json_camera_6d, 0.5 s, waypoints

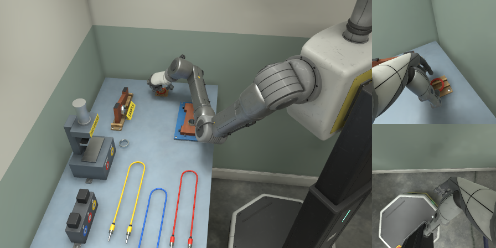R 722 149 1624, -57 80 19, 41 7 91, 104, tips 9 -10 133, 25 112 135, 6 113 135, -11 113 131. L -120 -173 1626, 4 42 90, 99 7 -8, 30, tips 14 -18 122, 17 -82 123, 7 -47 80, -10 -43 72. Base. Camera 1904, 0 -69 -72
{"right": {"position": [0.722, 0.149, 1.624], "rotation": [-0.712, -0.601, 0.363, 0.405, 0.070, 0.911], "gripper": 0.104, "thumb": [0.009, -0.010, 0.133], "index": [0.025, 0.112, 0.135], "middle": [0.006, 0.113, 0.135], "ring": [-0.011, 0.113, 0.131]}, "left": {"position": [-0.120, -0.173, 1.626], "rotation": [0.098, -0.903, 0.419, 0.994, 0.073, -0.076], "gripper": 0.030, "thumb": [0.014, -0.018, 0.122], "index": [0.017, -0.082, 0.123], "middle": [0.007, -0.047, 0.080], "ring": [-0.010, -0.043, 0.072]}, "base": [0.000, 0.000, 0.000]}

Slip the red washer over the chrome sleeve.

{"right": {"position": [0.722, 0.149, 1.623], "rotation": [-0.713, -0.601, 0.362, 0.406, 0.068, 0.911], "gripper": 0.104, "thumb": [0.009, -0.010, 0.133], "index": [0.025, 0.112, 0.135], "middle": [0.007, 0.113, 0.135], "ring": [-0.011, 0.113, 0.131]}, "left": {"position": [-0.120, -0.165, 1.639], "rotation": [0.098, -0.904, 0.417, 0.995, 0.074, -0.074], "gripper": 0.030, "thumb": [0.014, -0.018, 0.122], "index": [0.017, -0.082, 0.123], "middle": [0.007, -0.047, 0.080], "ring": [-0.010, -0.043, 0.072]}, "base": [0.000, 0.000, 0.000]}
